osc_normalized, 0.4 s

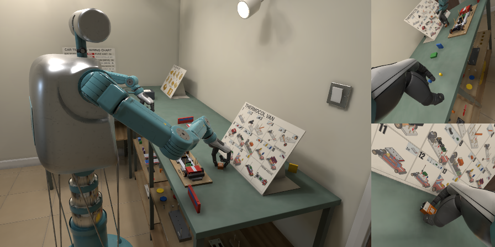R 565 -292 16, 0 0 -100, 76 -65 0, 14, tips 15 25 124, 15 65 125, 7 44 74. L 443 270 112, -2 -1 -100, -69 72 1, 25, tips 15 -19 124, 15 -75 126, 6 -43 74. Base. Camera -153 -1057 600, 52 78 -35, 84 -54 4

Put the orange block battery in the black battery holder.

[0.000, 0.000, 0.000, 0.000, 0.000, 0.000, 1.00, 0.001, 0.049, -0.007, 0.008, -0.043, -0.014, 0.000, 0.000, -0.016, 0.000, 0.000, 0.000, 0.000, 0.000, 0.000, 0.47, 0.000, 0.000, 0.000, 0.000, 0.000, 0.000, 0.000, 0.000, 0.000, 0.000, 0.000, 0.000]
